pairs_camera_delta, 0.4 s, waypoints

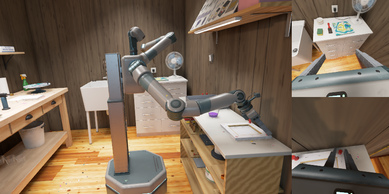R 668 189 994, 67 74 2, -25 25 -93, 32. L 31 -399 2187, 21 52 83, 98 -17 -14, 128. Base. Camera 1303, -5 -97 -25

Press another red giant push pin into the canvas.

R: position x=-3 y=-39 z=-1 rotation rx=+0.3 ry=-0.3 rz=+0.0 | L: position x=+1 y=+0 z=+1 | base forward=+0 left=+0 turn_left=+0.0
